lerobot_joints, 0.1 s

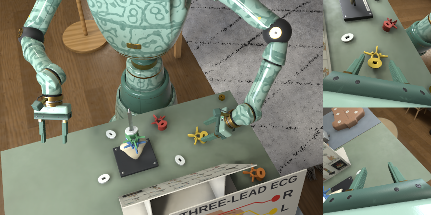R joints 43 28 -45 96 48 -85 -119, 595 -170 216, 64 9 -77, 15 -99 0, 61. L joints 69 62 -121 79 -38 47 -137, 359 329 58, -1 -66 -75, -100 1 0, 70. Torso joints 396. Base. Camera 1144 300 1218, -59 -11 -80, -19 98 0
{"right_j1.pos": 42.9, "right_j2.pos": 28.1, "right_j3.pos": -45.2, "right_j4.pos": 95.7, "right_j5.pos": 47.5, "right_j6.pos": -84.5, "right_j7.pos": -119.4, "right_grip.pos": 55, "left_j1.pos": 69.3, "left_j2.pos": 61.7, "left_j3.pos": -121.0, "left_j4.pos": 79.0, "left_j5.pos": -38.0, "left_j6.pos": 47.2, "left_j7.pos": -136.6, "left_grip.pos": 63, "t1.pos": 395.6, "forward.pos": 0.0, "left.pos": 0.0, "turn_left.pos": 0.0}

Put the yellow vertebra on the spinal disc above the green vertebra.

{"right_j1.pos": 42.9, "right_j2.pos": 28.1, "right_j3.pos": -45.2, "right_j4.pos": 95.6, "right_j5.pos": 47.5, "right_j6.pos": -84.4, "right_j7.pos": -119.5, "right_grip.pos": 55, "left_j1.pos": 68.2, "left_j2.pos": 60.9, "left_j3.pos": -120.4, "left_j4.pos": 77.6, "left_j5.pos": -37.3, "left_j6.pos": 47.4, "left_j7.pos": -137.5, "left_grip.pos": 63, "t1.pos": 395.6, "forward.pos": 0.1, "left.pos": 0.0, "turn_left.pos": 0.0}
